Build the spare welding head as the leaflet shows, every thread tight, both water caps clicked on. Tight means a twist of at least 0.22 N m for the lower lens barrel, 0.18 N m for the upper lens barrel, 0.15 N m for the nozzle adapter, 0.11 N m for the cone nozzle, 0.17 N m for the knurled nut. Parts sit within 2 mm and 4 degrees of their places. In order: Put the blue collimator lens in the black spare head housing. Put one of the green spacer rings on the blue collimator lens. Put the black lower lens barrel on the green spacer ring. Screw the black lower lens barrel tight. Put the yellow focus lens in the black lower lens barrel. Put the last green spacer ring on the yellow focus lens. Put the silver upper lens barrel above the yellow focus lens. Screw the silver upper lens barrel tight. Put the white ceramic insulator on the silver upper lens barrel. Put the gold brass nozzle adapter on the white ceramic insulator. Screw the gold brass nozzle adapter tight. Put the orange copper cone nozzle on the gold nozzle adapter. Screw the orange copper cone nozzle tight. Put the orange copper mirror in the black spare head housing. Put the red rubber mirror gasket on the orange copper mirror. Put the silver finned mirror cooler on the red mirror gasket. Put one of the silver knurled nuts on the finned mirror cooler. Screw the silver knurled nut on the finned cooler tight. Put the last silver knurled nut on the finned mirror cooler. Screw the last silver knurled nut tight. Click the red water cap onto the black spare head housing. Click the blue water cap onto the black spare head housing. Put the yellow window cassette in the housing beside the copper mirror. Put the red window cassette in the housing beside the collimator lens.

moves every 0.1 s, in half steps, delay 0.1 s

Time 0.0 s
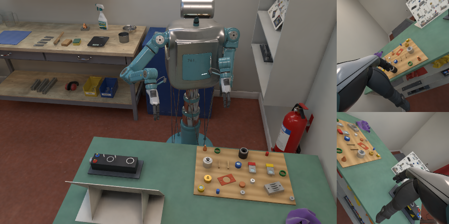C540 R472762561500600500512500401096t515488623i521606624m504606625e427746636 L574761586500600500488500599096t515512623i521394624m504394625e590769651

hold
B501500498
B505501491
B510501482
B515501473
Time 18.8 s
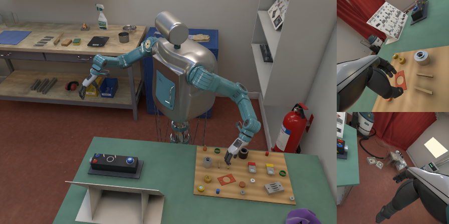C540 R368762608500600500417500444096t515488623i521606624m504606625e414746682 L578796498500600500572500569042t516481624i524425625m506425625e592745582

L605504493500462497500e492512497
L603504494498462499500e492516491
L602506496500462500500e500508487
L603504494501462498500
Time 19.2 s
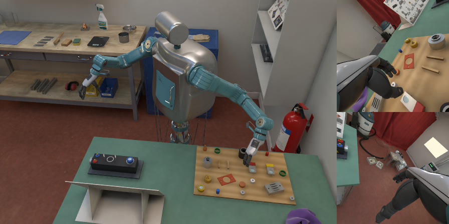C540 R368762608500600500417500444096t515488623i521606624m504606625e414746682 L600796496500600500551500586042t516481624i524425625m506425625e591747582

L605504493500462497500
L605504493500464497500
L603506494500464497500
L606508494500464497500
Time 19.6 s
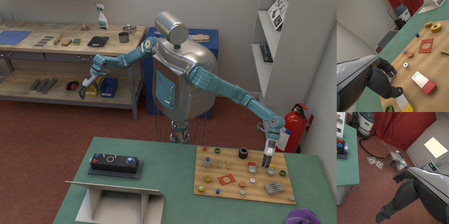C540 R368762608500600500417500444096t515488623i521606624m504606625e414746682 L622797495499600500525500597042t516481624i524425625m506425625e594746577

L602512493498466499500
L586522494500466500500
L565528495501466498500
L535526497500472497500
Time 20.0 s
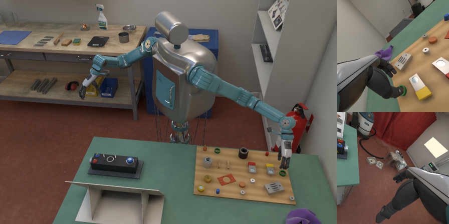C540 R368762608500600500417500444096t515488623i521606624m504606625e414746682 L643800494499600500500500600042t516481624i524425625m506425625e598744569

L514520498500482497500
L503512500
hold
hold
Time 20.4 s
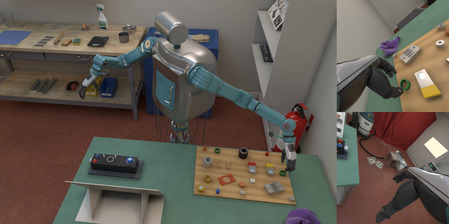C540 R368762608500600500417500444096t515488623i521606624m504606625e414746682 L648805494500600500486500599042t516481624i524425625m506425625e597745566

hold
hold
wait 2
L501520498
L502540497
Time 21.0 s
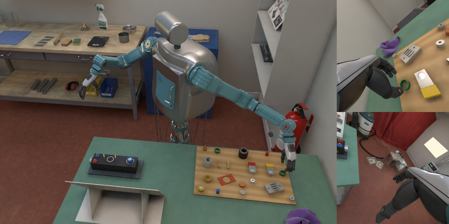C540 R368762608500600500417500444096t515488623i521606624m504606625e414746682 L648805494500600500486500599042t516481624i524425625m506425625e597746567

L501552496
L501550498
L501538498
L500526500
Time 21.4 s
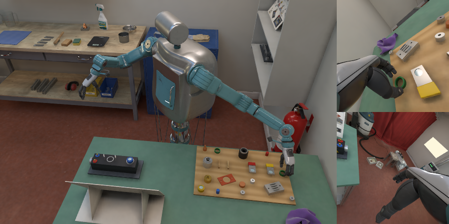C540 R368762608500600500417500444096t515488623i521606624m504606625e414746682 L648814493500600500486500599042t516481624i524425625m506425625e596749562

L500512500
hold
hold
L499502504500498500500t500495500i500505500m500505500
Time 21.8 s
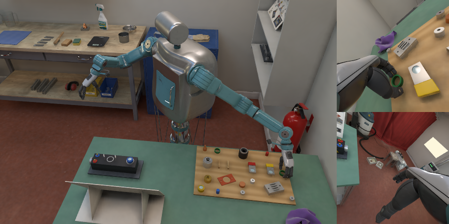C540 R368762608500600500417500444096t515488623i521606624m504606625e414746682 L648818493500600500486500599042t516481624i524425625m506425625e595750560

L498502506
L496502505i500505500m500505500
L499502502t499496500i500505500m500505500
L500504500i500505500m500505500
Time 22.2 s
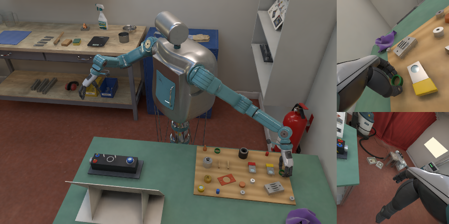C540 R368762608500600500417500444096t515488623i521606624m504606625e414746682 L648818494500600500485500599033t516477624i524429625m506430625e595750561

L500504500t500498500i500502500m500501500
L500504500t501491498i499504499m500503498
L497500500t502484496i499506498m500506497
L491478498t502482495i499508497m500508497
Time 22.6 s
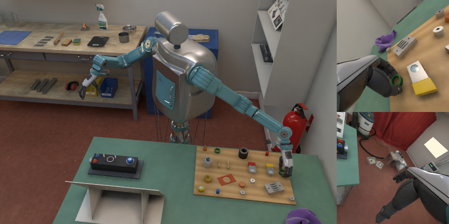C540 R368762608500600500417500444096t515488623i521606624m504606625e414746682 L648819494500600500485500599030t515476624i524431626m506432625e595750561

L479454494t502482495i499510497m500509497
L448450485
L416462475
L398476469e471520538
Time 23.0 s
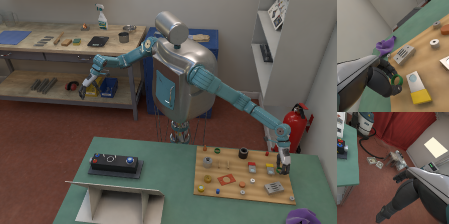C540 R368762608500600500417500444096t515488623i521606624m504606625e414746682 L640810492500600500485500599028t515475624i524431625m507432625e594749567

L393486465e468526525
L391490464e468528515
L392490466e468528508
L393490468e467530500
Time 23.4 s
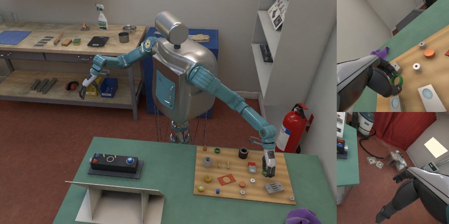C540 R368762608500600500417500444096t515488623i521606624m504606625e414746682 L617807484501600500485500599028t516475624i524431625m507432625e588754574

L392492466e465532493
L392492466e464534487
L392492466e462534481
L393492468e461534475
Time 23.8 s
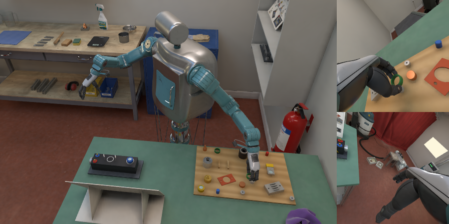C540 R368762608500600500417500444096t515488623i521606624m504606625e414746682 L594805478500600500485500599028t516475624i524431625m507432625e580761573

L393490468e458534470
L391490471
L390490475
L389492480
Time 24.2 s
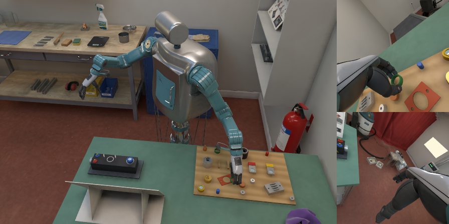C540 R368762608500600500417500444096t515488623i521606624m504606625e414746682 L571803471500600500485500599028t516475624i524431625m507432625e571768567

L389492487e461522472
L388490494e490508474
L389490500e510498467
L388492507e515496461
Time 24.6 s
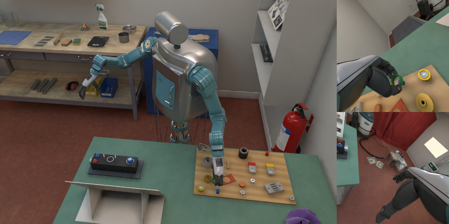C540 R368762608500600500417500444096t515488623i521606624m504606625e414746682 L547801469500600500485500599028t516475624i524431625m507432625e563773561

L389492512e513496454
L388492520e508496448
L391492526e488504450
L394492532e457516467
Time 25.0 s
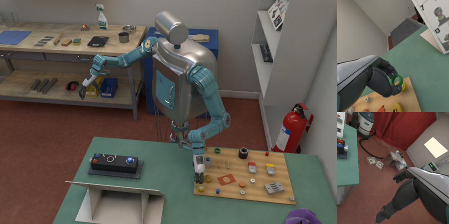C540 R368762608500600500417500444096t515488623i521606624m504606625e414746682 L523799472501600500485500599028t516475624i524431625m507432625e566772552

L393492536e442518473
L392492540502502501500e443514469
L395492540e435512472
L395492540e431510472
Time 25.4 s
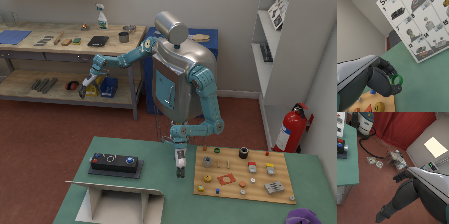C540 R368762608500600500417500444096t515488623i521606624m504606625e414746682 L501798480500600500485500599028t516475624i524431625m507432625e555775544

L395492540e428506469
L395492540e420504479
L395492540
L395492540
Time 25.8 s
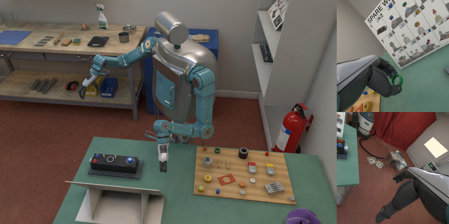C540 R368762608500600500417500444096t515488623i521606624m504606625e414746682 L478796489500600500485500599028t516475624i524431625m507432625e540777539

L397492541t503482496m499508498
L397492541
L394492542
L394492542e416472498
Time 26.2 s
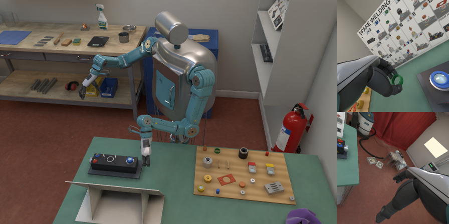C540 R368762608500600500417500444096t515488623i521606624m504606625e414746682 L456794498500600500485500599028t517475624i524431625m506433625e520775541

L401492539e424466477
L421494530e441470472
L443494521e458476480
L470496512e477486490
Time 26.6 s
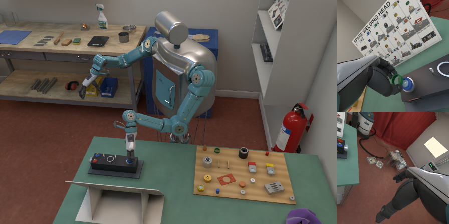C540 R368762608500600500417500444096t515488623i521606624m504606625e414746682 L437793505501600500485500599028t517475624i524431625m506433625e503769538

Lt500482495
hold
hold
hold
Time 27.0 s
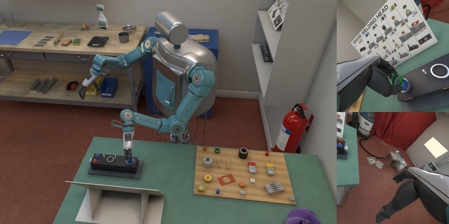C540 R368762608500600500417500444096t515488623i521606624m504606625e414746682 L435793506500600500485500599028t516475624i524431625m506433625e500767537

hold
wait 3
L503514500501500498500e505500491
L507524501501500496500e509500482
L506524499e507500488
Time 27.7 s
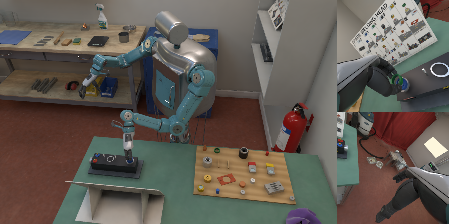C540 R368762608500600500417500444096t515488623i521606624m504606625e414746682 L435795506501600501485499599028t516475624i524431625m506433625e501767536

L503516500e505502496
L502514501
L500512500
L500510500
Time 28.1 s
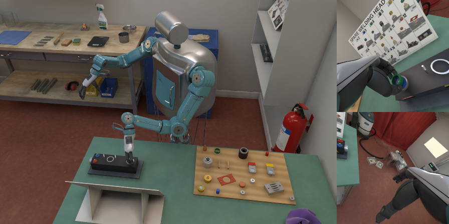C540 R368762608500600500417500444096t515488623i521606624m504606625e414746682 L436798506502600500485500599028t516475624i524431625m506432625e502768535

hold
hold
hold
L500502500500502500500t501487496i499508498m500506498
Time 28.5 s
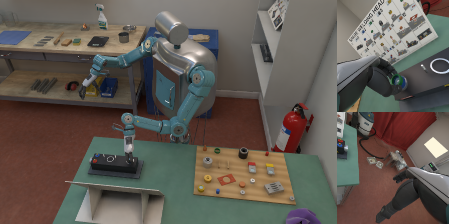C540 R368762608500600500417500444096t515488623i521606624m504606625e414746682 L436798506502600501485500599028t515475624i524431625m506433625e502768535

L500500500500506500500t500495499i500503499m500502499
Lt500501500i500499500m500499500
Lt500501500i500498500m500498500
Lt500501500i500498500m500498500
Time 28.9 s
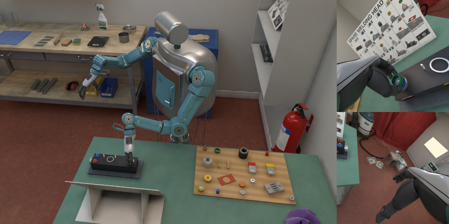C540 R368762608500600500417500444096t515488623i521606624m504606625e414746682 L436798506502600500488500599031t515477624i524430625m506432625e503768535

Lt500502500i500497500m500497500
Lt500504500i500496500m500496500
Lt500503500i500497500
L502498501i500499500
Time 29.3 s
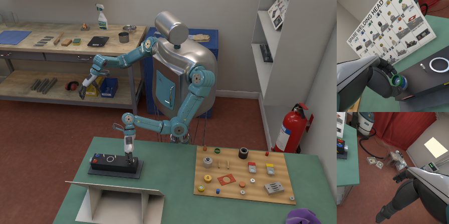C540 R368762608500600500417500444096t515488623i521606624m504606625e414746682 L436798506502600500488500599037t515479624i524427625m506428625e503768535

L508480499500502500500t500506500i500495500m500493500
L521458493500506500500t500510500i499491500m500489500
L549452482500514500500e538514487
L579458473501522498500i500494500e568526494
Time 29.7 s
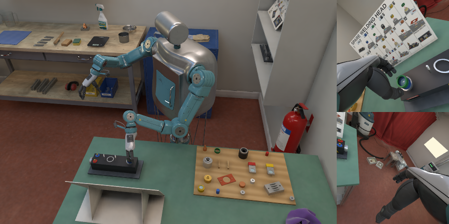C540 R368762608500600500417500444096t515488623i521606624m504606625e414746682 L439793505501600500491500600052t515486624i524420625m506419625e504768533

L600470466501522498500e590526489
L605484463500522500500
L605498460500520500500
L603506459500518500500
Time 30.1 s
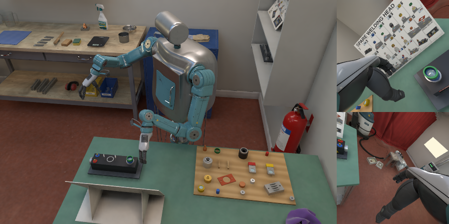C540 R368762608500600500417500444096t515488623i521606624m504606625e414746682 L460787498501600500508499600059t515490624i524416625m506416625e522773531

L602512460500516500500
L602516460500516500500
L604518461501516498500
L604518464501516498500
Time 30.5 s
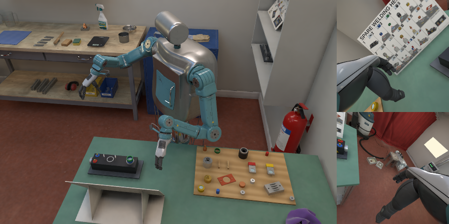C540 R368762608500600500417500444096t515488623i521606624m504606625e414746682 L482790489501600501521499598059t515490624i524416625m506416625e548773528

L604518467500518500500e631452514
L606518471499518502500e630440522
L607518477500520500500e621432536
L608518482498522499500e608426546
